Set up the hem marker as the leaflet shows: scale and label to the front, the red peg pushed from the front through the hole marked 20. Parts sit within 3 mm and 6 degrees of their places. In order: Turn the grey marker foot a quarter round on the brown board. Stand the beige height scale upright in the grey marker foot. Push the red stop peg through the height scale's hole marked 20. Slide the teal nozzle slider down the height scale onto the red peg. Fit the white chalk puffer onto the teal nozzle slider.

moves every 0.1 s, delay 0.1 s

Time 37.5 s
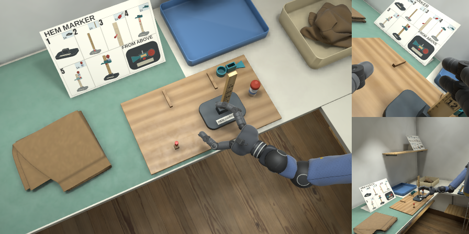C567 R532828383422518561547452574097t500435677i515555678m485555678e698768333

R483497494505478481500t500510500i500488500m500488500
R484497494505479481500t500510500i500488500m500488500
R485498494506479480500t500510500i500489500m500488500
R485497494506479480500t500512500i500495500m500495500
R485496495505479480500t500512500i500495500m500495500
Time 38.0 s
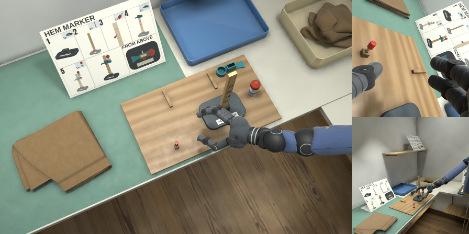C567 R523828379415541533498434576065t500449677i515537678m485537678e697751344

R485496495505480480500t500512500e476471532
R485496495506480480500t500501500i500498500e470471534
R486496495506480480500t500508498i500492498m500492498e464473534
R486496495506480480500t500504500i500499500m500499500e457473535
R486497495506480480500t500510498i500494499m500494499
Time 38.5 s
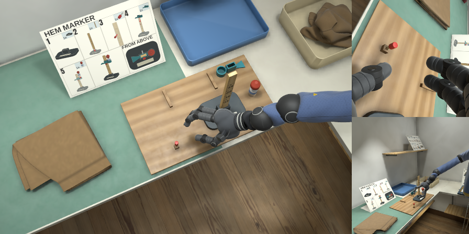C567 R516828375426566510450435558048t500461676i515532678m485531678e684737360

R485497496506480479500t500500501i500504501m500504501
R485497496506480479500t500500501
R485496495506480480500t500498501i500504501
R486496495507481480500
R486496495507480479500e425468525
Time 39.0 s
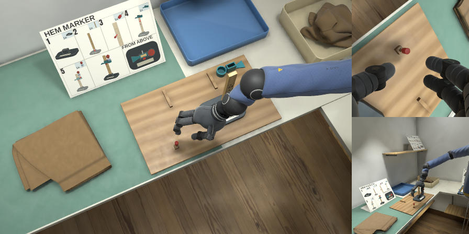C567 R510828372452587496415454526043t500466677i515532678m485532678e656725377

R486497495507480479500e422469520
R486497495507481479500e421470515
R486498495507481480500
R488505495506483483500
R491514496505487486500
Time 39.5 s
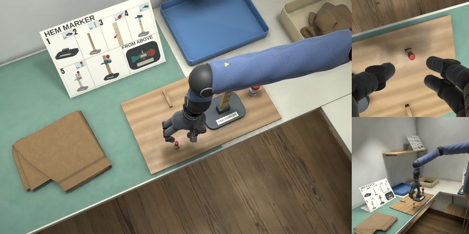C567 R503829370486599496402486488044t500466677i515533678m485533678e616710386

R495519497503493491500
R497516498502497496500
R500509499
hold
hold
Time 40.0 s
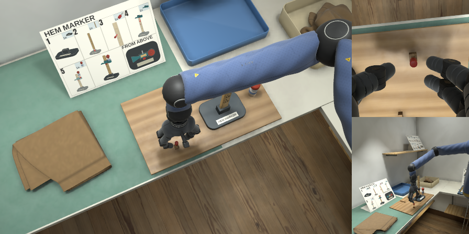C567 R502837369500600500403500475044t500466677i515533678m485533678e600711386

hold
hold
hold
R499498500
hold
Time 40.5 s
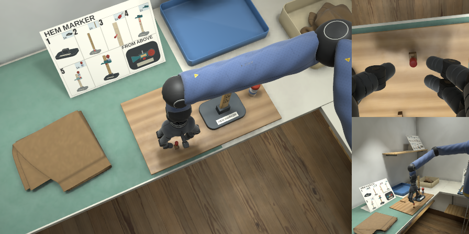C567 R501837369500600500403500475044t500466677i515533678m485533678e599711386

hold
R499499498
hold
R499501498t500507500i500493500m500493500
R500506498t500512500i500488500m500488500
R500511498500500499500t500512500i500487500m500488500
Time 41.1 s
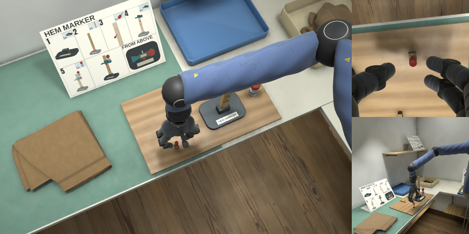C567 R501837369500600500403500475042t500467677i515532678m485532678e599711386

R499515499t500501500i500498500m500499500e493509498
R499515499t500503499i500497499m500498499e494509498
R499511498t500501500i500499500m500499500
R500506498t500504499i500496499m500496499
R500501499m500497500
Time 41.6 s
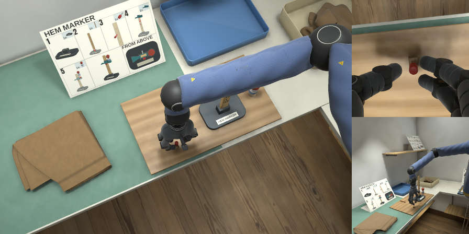C567 R501844369501600500403501475022t500477676i515522678m485523678e597715385

hold
Rt500501500
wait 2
Rt500503501i500497501m500496501
hold
Rt500503500i500496500m500495500
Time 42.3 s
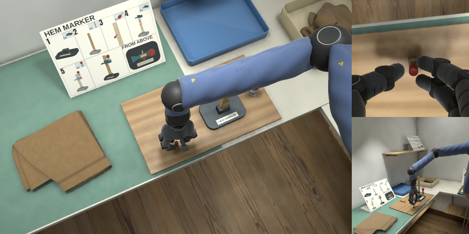C567 R501845369501600500403501475015t500481676i515518678m485519678e597716385

Rt500505500i500495500m500494500
Rt500505500i500495500m500494500
Ri500495500m500494500
Rt500504500i500495500m500494499
Rt500500501i500495500
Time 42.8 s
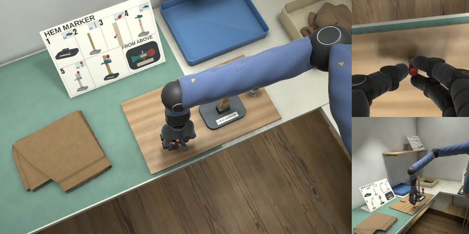C567 R501845369501600500403501475002t500486677i515512678m485511679e597716385

Rt500502499i500499499m500498499
Ri500499499
Rt500505498i500498498m500497499
Rt500504499i500497499
hold
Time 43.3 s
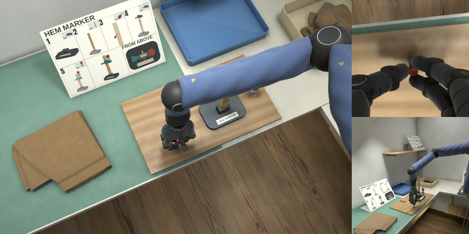C567 R501845369501600500403501475000t500487676i515510678m485509678e597716385

hold
hold
R500481498
R500464499500501501500
R503463502498506508500
R507473505496510515500e562498502
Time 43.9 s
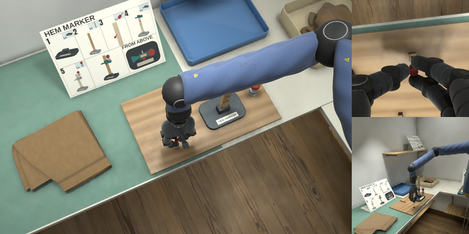C567 R501835369498600500403498476000t500488677i515510678m485508678e599712386

R511483508495513520500e575502498
R511491508494514521500e579512493
R510495507494514522500e580522487
R510496506494514523500
R511495507495515523500
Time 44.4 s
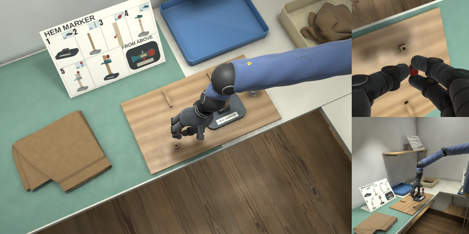C567 R506829373463593496407463502000t500488677i515510678m485508678e636715384

R512495506495515523500
R513495505495515523500
R514495506495516523500
R514495505495516523500e558526463
R515496505496517523500e551524463
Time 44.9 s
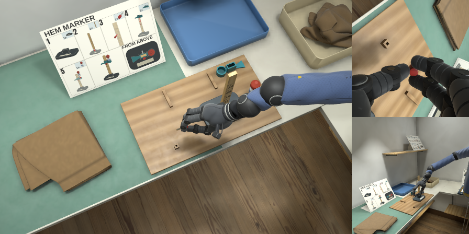C567 R512826377429571504434432531000t500488677i515510678m485508678e673730369

R515495504496517523500
R516495504496517522500
R517495503496518522500
R518495502496519522500
R519495501496519521500
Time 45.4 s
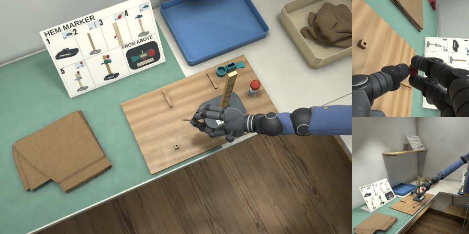C567 R520822380412540524477418552000t500488677i515510678m485508678e694743351

R519495501497519520500
R520494500497520520500e507531476
R522494499496521520500
R523493498496521519500
R525492497496522518500
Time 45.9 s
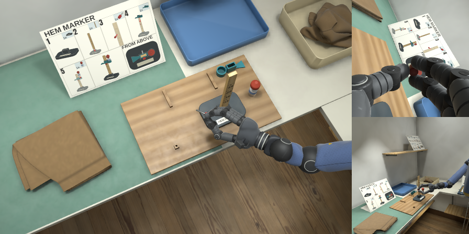C567 R531818382416513553525423559000t500488677i515510678m485508678e701757337

R527491496496523516500
R529491495495523515500e491538477
R531490493494524514500e488538477
R532490493494525512500e486539476
R524491502495521510500e485536477
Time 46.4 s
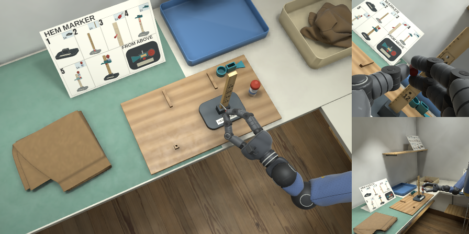C567 R550812380445501584569443545000t500488677i515510678m485508678e698779323

R513493513496516506500e486531480
R503496516498510503500e489522486
R497498512e493513492
R497499507e497506497
R498499502
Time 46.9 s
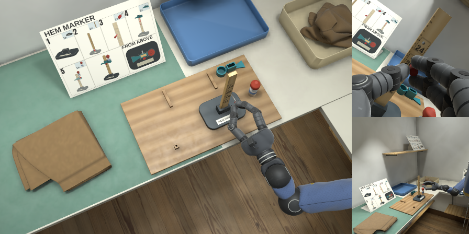C567 R553810387458501591578449536000t500488677i515510678m485508678e693788317

hold
R499499499
hold
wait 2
R499499500501500500500
R499500501501499501500
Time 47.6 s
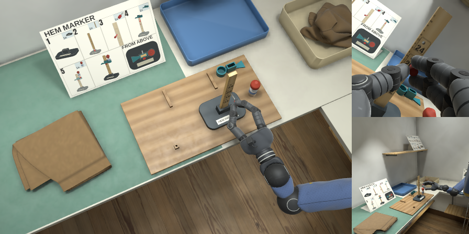C567 R553810388459501591578449536000t500488677i515510678m485508678e693789317

R498500502501499501500
R498499502
R498499502
R498499502
R497498502
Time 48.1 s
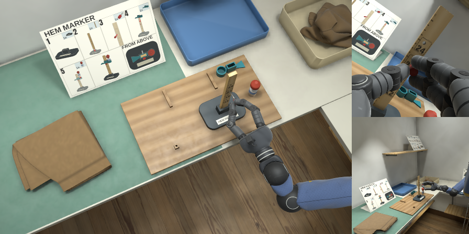C567 R552811390458500591578450536000t500488677i515510678m485508678e693789318

R497498503
R498498503
R498499503
R497499504
R497498504
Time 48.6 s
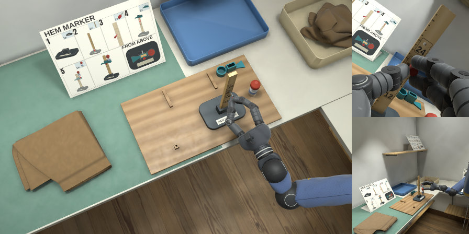C567 R551811392458499591578450536000t500488677i515510678m485508678e692789319

R497498503
R497499502
R497499503
R498498503
R498498503
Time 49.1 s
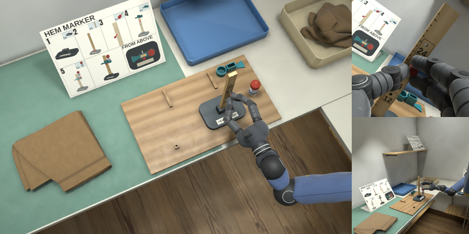C567 R550811395458500591578450536000t500488677i515510678m485508678e691789320

R497499503
R497499503
R497499503
R497498503
R497498503
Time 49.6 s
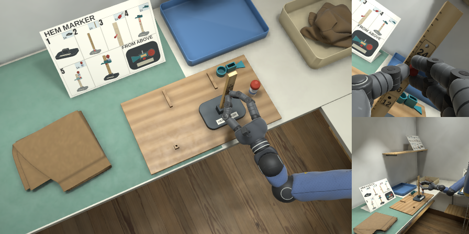C567 R549811397458500591578450536000t500488677i515510678m485508678e690789321

R497498504e500495506
R497498503
R498499501
R499499499
hold
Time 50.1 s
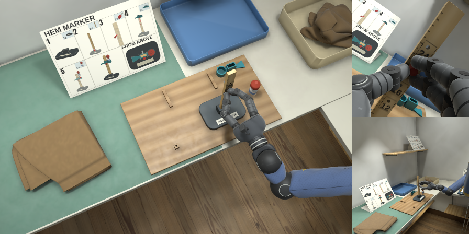C567 R547811399458499591578450536000t500488677i515510678m485508678e689788322

hold
hold
R499500499t500497500i500503500m500503500
Rt500487500i500514500m500515500
Rt500481500i500516500m500523500
R500498498501500500500t500481500i500518500m500522500
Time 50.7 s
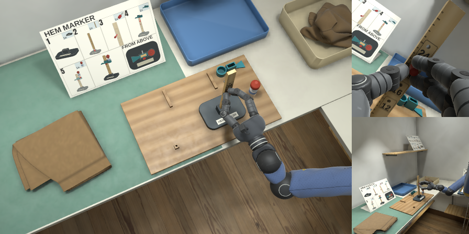C567 R547811399458500591578450536005t500484677i515513678m485511678e688788322

R502498495i500515500m500515500
R508499481i500509500m500507500
R514499468502498499500m500502500
R517499468506491495500t500499500e533474493
R517502476509485491500
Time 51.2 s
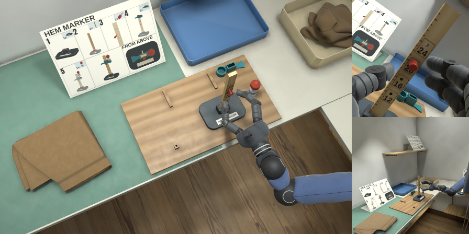C567 R551811392457499590578448536045t500466677i515533678m485533678e692788318

R511502488507489494500
R503501496503495498500
hold
hold
R505500494505491495500
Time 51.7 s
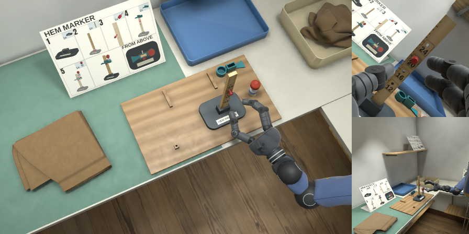C567 R555812386444495583567439542045t500465677i515533678m485533678e703777319

R512502489511483490500
R515503489512479488500
R513503491512479488500
R511504493512479488500
R510504495513478488500
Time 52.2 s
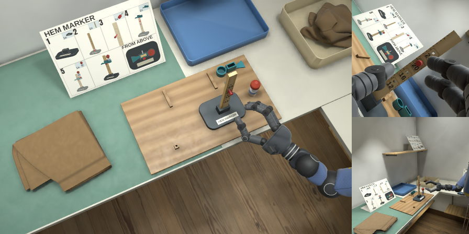C567 R560814382423494564544422545045t500465677i515533678m485533678e715759319

R509503497513478488500
R509502497512478488500
R509503499512478488500e508467508
R508503501512478487500e505469510
R506502503512478487500
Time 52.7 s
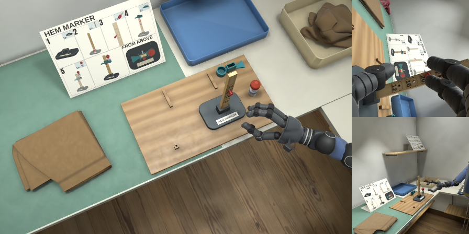C567 R565817379404501529509407535045t500465677i515533678m485533678e722740322

R505502504512478487500
R504501505513478487500
R503501507513478487500
R502501509512479487500
R501501510512479487500
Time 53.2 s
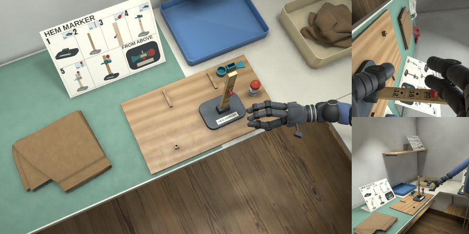C567 R567819381402521494478403509045t500465677i515533678m485533678e721730329

R500501511512478487500
R499500512512478487500e474498530
R498501513512479487500e469497534
R497501513512479487500
R495500516513479487500
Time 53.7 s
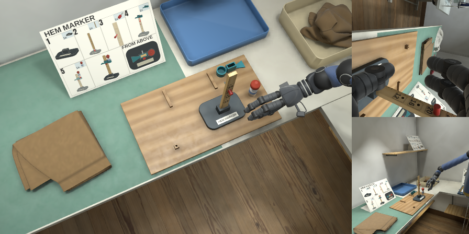C567 R568822387417546467461411476045t500465677i515533678m485533678e710726343

R495501517513479487500
R494500518513478487500
R493500519513478486500
R493501521513479486500
R492501522513478486500
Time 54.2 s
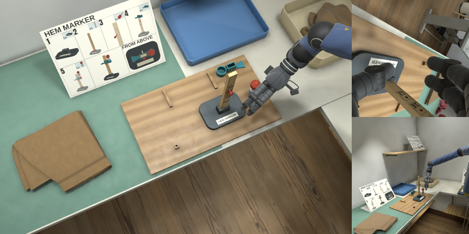C567 R567824396445570454459430441045t500465677i515533678m485533678e687717363

R491501523513478486500e435473535
R490501525514479486500e435472531
R490501526514479487500
R490501526513479487500e436483522
R489503528513479486500e435488518
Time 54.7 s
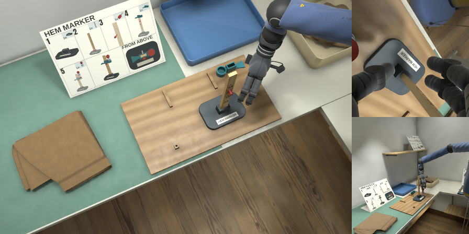C567 R564826410481589459475455414045t500465677i515533678m485533678e657704379

R488503530514479486500e434488515
R487502531514479487500e435486511
R487500532514479487500
R486504532514479487500
R486504534514479487500
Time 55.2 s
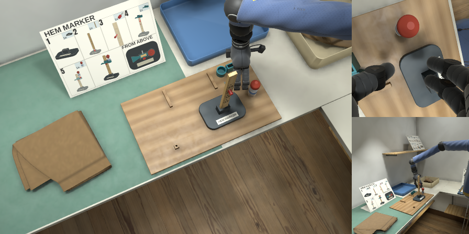C567 R558829429517597483507481402045t500465677i515533678m485533678e618695387

R485502536514479487500
R485503536514479488500
R489511531512483490500
R494519523509488493500
R499520513506493496500
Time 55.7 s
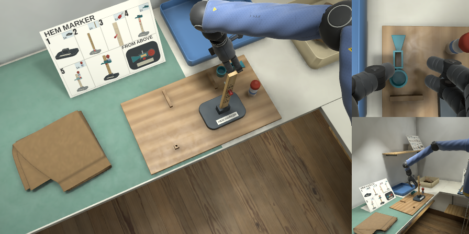C567 R552833447536593510536496407045t500465677i515533678m485533678e597696386

R501515505
R501508500
hold
hold
hold
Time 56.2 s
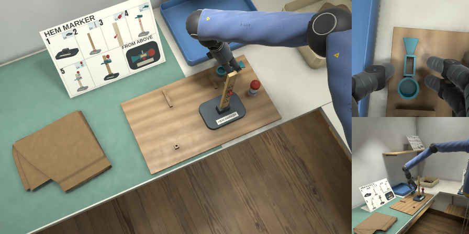C567 R553841451538591517541499409045t500465677i515533678m485533678e593701386

hold
R500503500t500505500i500495500m500495500
R502509500
R503515500t500505500m500495500
R503518501501500500500t500501500i500499500m500499500
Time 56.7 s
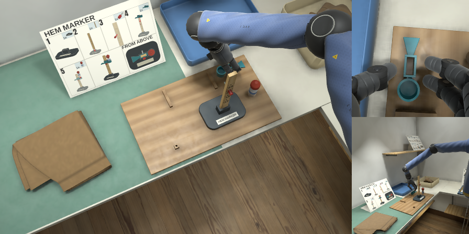C567 R553843452539591517541500409038t500469677i515530678m485530678e593702385

R503518501t500507498i500495499m500495499e492517498
R503514500t500502500i500498500m500498500e493513498
R502509499t500506498i500496499m500496499
R501505499t500499501i500501501m500501501
Rt500498501i500500501m500501501
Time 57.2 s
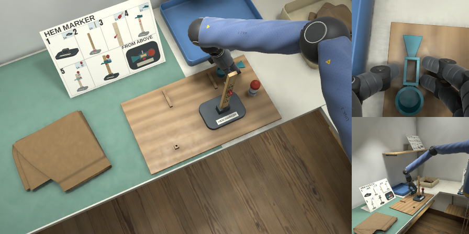C567 R555852453539591518541500409029t500474676i515526677m485526678e591708385

Rt500497501
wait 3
Rt500504500i500495499m500495499
Rt500512500i500488499m500487499
Rt500503500i500499499m500498499
Rt500507497i500494498m500494498
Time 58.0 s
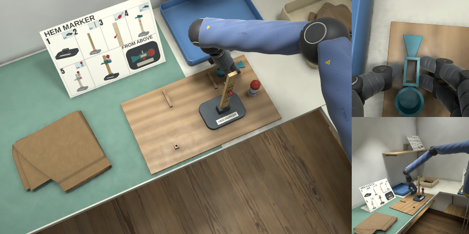C567 R555852453538591518541500409020t500478677i515520678m485521678e591709385

Rt500515493i500488495m500488495
Rt500525488i500479492m500479492
Rt500525489i500479492m500479492
Ri500480493
Rm500481493
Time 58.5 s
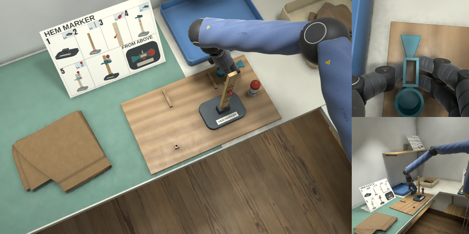C567 R555852453538591518541500409015t500481675i515518677m485518677e591709385

hold
Ri500480492
hold
hold
R500480498
R500460498500501500500
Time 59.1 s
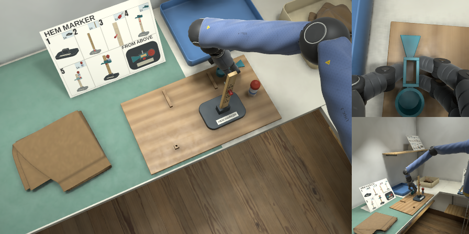C567 R555852453539591518541500409015t500481675i515518677m485519677e591709385

R499445497500505500500
R499439494500511500500
R497439491499518500500e496473499
R496442488499524500500e484467496
R496446487499527500500e477464494
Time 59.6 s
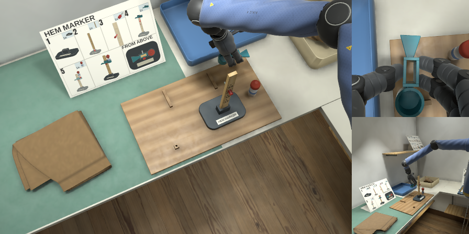C567 R554820449540591508518501402015t500481675i515518677m485519677e595687385

R496447487499528500500e477468494
R497450487499528500500e477470493
R498453486499527500500e477470492
R497455486499527500500e480472491
R497457486499528500500e483474491
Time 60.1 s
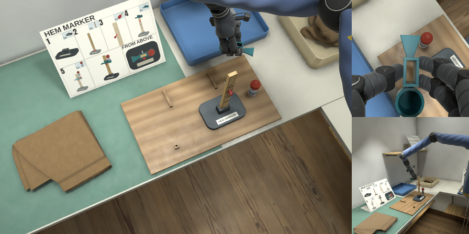C567 R553796442539591489472500404015t500481675i515518677m485519677e589670382

R497460486499528500500e487478492
R497463487499527501500e492479493
R498466487499527501500e497482494
R498467486499527500500e503485495
R498470485499527500500e511489498
